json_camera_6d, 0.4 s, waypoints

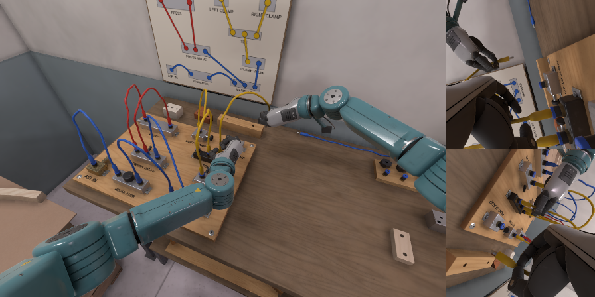R 143 -115 703, -26 -28 92, -91 39 -14, 0, tips 18 38 107, 19 52 108, 6 45 62. L -13 -12 678, -47 -28 84, -77 60 -23, 11, tips 18 -28 108, 18 -65 108, 6 -43 73. Base. Head -7 46. Camera 585, 0 -70 -72
{"right": {"position": [0.143, -0.115, 0.703], "rotation": [0.321, 0.877, 0.357, -0.911, 0.389, -0.137], "gripper": 0.000, "thumb": [0.018, 0.038, 0.107], "index": [0.019, 0.052, 0.108], "middle": [0.006, 0.045, 0.062]}, "left": {"position": [-0.013, -0.012, 0.678], "rotation": [0.437, 0.747, 0.500, -0.766, 0.601, -0.228], "gripper": 0.011, "thumb": [0.018, -0.028, 0.108], "index": [0.018, -0.065, 0.108], "middle": [0.006, -0.043, 0.073]}, "base": [0.000, 0.000, 0.000], "head": [-0.128, 0.800]}

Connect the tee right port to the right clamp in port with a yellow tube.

{"right": {"position": [0.132, -0.113, 0.703], "rotation": [0.321, 0.877, 0.357, -0.911, 0.389, -0.137], "gripper": 0.000, "thumb": [0.019, 0.050, 0.100], "index": [0.022, 0.040, 0.100], "middle": [0.007, 0.045, 0.062]}, "left": {"position": [-0.007, -0.005, 0.666], "rotation": [0.438, 0.748, 0.498, -0.766, 0.601, -0.230], "gripper": 0.008, "thumb": [0.018, -0.032, 0.107], "index": [0.018, -0.062, 0.108], "middle": [0.006, -0.043, 0.075]}, "base": [0.000, 0.000, 0.000], "head": [-0.128, 0.800]}
